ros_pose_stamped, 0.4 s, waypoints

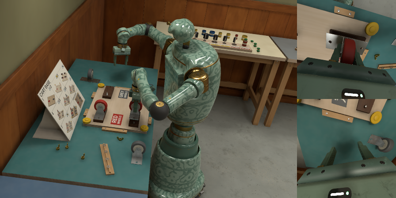R 393 -346 157, 1 0 -100, 99 15 1, 68. L 378 129 100, 0 0 -100, 29 96 0, 32. Base. Camera 773 1622 1073, -26 -82 -50, -97 23 12
right_pose: {position: {x: 0.3932, y: -0.3465, z: 0.1573}, orientation: {x: 0.651, y: 0.759, z: 0.004, w: 0.002}}
right_gripper: {position: 0.0682}
left_pose: {position: {x: 0.3776, y: 0.1290, z: 0.0998}, orientation: {x: 0.148, y: 0.989, z: -0.001, w: 0.000}}
left_gripper: {position: 0.0317}
base: {forward: 0.0000, left: 0.0000, turn_left: 0.000}

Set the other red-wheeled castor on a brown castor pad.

right_pose: {position: {x: 0.3927, y: -0.3460, z: 0.1569}, orientation: {x: 0.651, y: 0.759, z: 0.004, w: 0.002}}
left_pose: {position: {x: 0.3759, y: 0.1308, z: 0.0896}, orientation: {x: 0.148, y: 0.989, z: -0.001, w: 0.000}}
left_gripper: {position: 0.0213}
base: {forward: 0.0000, left: -0.0001, turn_left: 0.000}
